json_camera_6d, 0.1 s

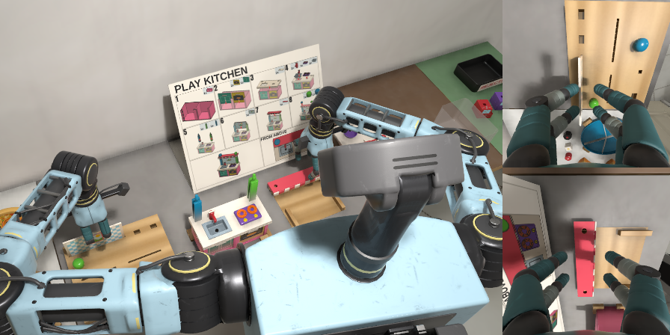R 158 -10 1317, -7 60 80, 44 73 -51, 51, tips 19 -34 131, 19 34 131, -19 34 131, -19 -34 131. L -349 138 1116, -7 60 80, 44 74 -51, 20, tips 18 18 131, 19 -18 131, -19 -18 131, -19 18 131. Base. Camera 1109, 7 -60 -80
{"right": {"position": [0.158, -0.010, 1.317], "rotation": [0.894, -0.315, 0.318, 0.442, 0.735, -0.514], "gripper": 0.051, "thumb": [0.019, -0.034, 0.131], "index": [0.019, 0.034, 0.131], "middle": [-0.019, 0.034, 0.131], "ring": [-0.019, -0.034, 0.131]}, "left": {"position": [-0.349, 0.138, 1.116], "rotation": [0.894, -0.314, 0.319, 0.441, 0.738, -0.511], "gripper": 0.020, "thumb": [0.018, 0.018, 0.131], "index": [0.019, -0.018, 0.131], "middle": [-0.019, -0.018, 0.131], "ring": [-0.019, 0.018, 0.131]}, "base": [0.000, 0.000, 0.000]}

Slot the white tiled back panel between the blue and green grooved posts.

{"right": {"position": [0.158, -0.010, 1.317], "rotation": [0.894, -0.315, 0.319, 0.442, 0.735, -0.515], "gripper": 0.052, "thumb": [0.019, -0.034, 0.131], "index": [0.019, 0.034, 0.131], "middle": [-0.019, 0.034, 0.131], "ring": [-0.019, -0.035, 0.131]}, "left": {"position": [-0.353, 0.136, 1.129], "rotation": [0.894, -0.314, 0.319, 0.441, 0.738, -0.510], "gripper": 0.020, "thumb": [0.018, 0.019, 0.132], "index": [0.019, -0.018, 0.132], "middle": [-0.019, -0.018, 0.131], "ring": [-0.019, 0.018, 0.131]}, "base": [0.000, 0.000, 0.000]}
